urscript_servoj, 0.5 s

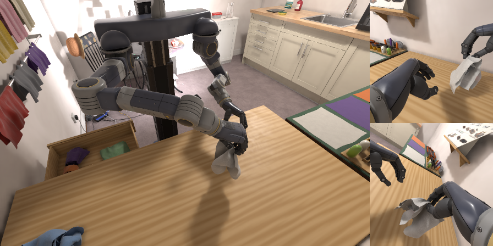R joints 18 93 -91 65 119 -49 -37, 583 59 986, 6 18 -98, 28 94 19, 2, tips 16 40 123, 21 57 125, 4 57 125, -13 53 121, -27 55 109. L joints 99 32 -126 128 -21 -52 101, 470 153 917, 62 -48 -62, -74 -63 -26, 27, tips 15 -26 124, 21 -67 125, 4 -68 125, -13 -68 122, -28 -70 110. Torso joints 531. Base. Camera 879 -232 1449, -69 27 -67, 39 92 -3
servoj([0.3133, 1.6274, -1.5883, 1.1282, 2.0827, -0.8498, -0.6375]) # right
rq_move(249) # right
set_thumb([0.016, 0.040, 0.123]) # right
set_index([0.021, 0.057, 0.125]) # right
set_middle([0.004, 0.057, 0.125]) # right
set_ring([-0.013, 0.053, 0.121]) # right
set_little([-0.027, 0.055, 0.109]) # right
servoj([1.7362, 0.5581, -2.1907, 2.2411, -0.3681, -0.9131, 1.7608]) # left
rq_move(184) # left
set_thumb([0.015, -0.026, 0.124]) # left
set_index([0.021, -0.067, 0.125]) # left
set_middle([0.004, -0.068, 0.125]) # left
set_ring([-0.013, -0.068, 0.122]) # left
set_little([-0.028, -0.070, 0.110]) # left
set_torso([0.531])
set_base([0.000, 0.000, 0.0000])

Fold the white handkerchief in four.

servoj([0.3055, 1.7135, -1.5546, 1.0952, 2.0902, -0.8133, -0.5205]) # right
rq_move(255) # right
set_thumb([0.016, 0.046, 0.121]) # right
set_index([0.021, 0.053, 0.123]) # right
set_middle([0.004, 0.056, 0.124]) # right
servoj([1.6619, 0.4889, -2.2440, 2.2446, -0.5552, -1.0489, 2.1285]) # left
rq_move(185) # left
set_thumb([0.016, -0.026, 0.124]) # left
set_index([0.021, -0.068, 0.125]) # left
set_middle([0.004, -0.067, 0.125]) # left
set_ring([-0.013, -0.069, 0.122]) # left
set_little([-0.028, -0.071, 0.110]) # left
set_base([0.000, 0.000, 0.0004])
